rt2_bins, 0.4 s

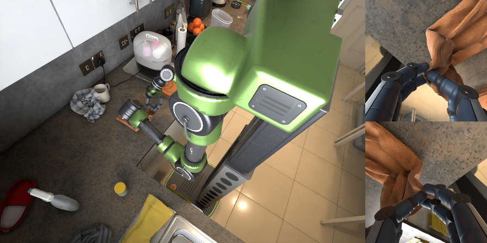R 424 -9 1034, -11 17 -98, -67 -74 -5, 0, tips 0 -7 144, 12 4 146, -12 -4 144. L 424 99 1035, -10 -17 -98, 73 -69 4, 0, tips 0 8 143, 12 -3 146, -12 -4 146. Base. Camera 3 482 1903, 23 -49 -84, -84 -54 9

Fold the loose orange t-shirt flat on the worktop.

0 165 130 133 126 149 127 255 128 128 128 128 128 128 128 128 128 166 130 134 128 149 128 254 128 128 128 128 128 128 128 128 128 128 128 128
